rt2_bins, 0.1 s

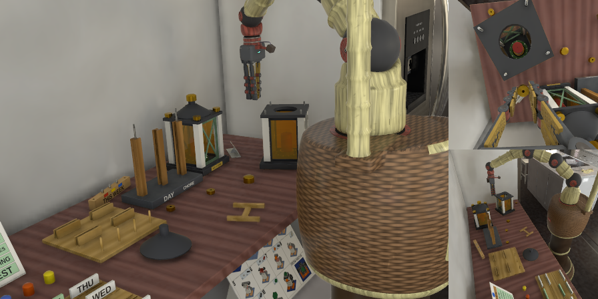R 676 -452 252, 0 0 -100, -1 100 0, 26. Base. Camera -476 1175 697, 60 -74 -31, -79 -61 -7

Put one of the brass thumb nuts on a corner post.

0 126 125 128 127 128 142 230 128 128 128
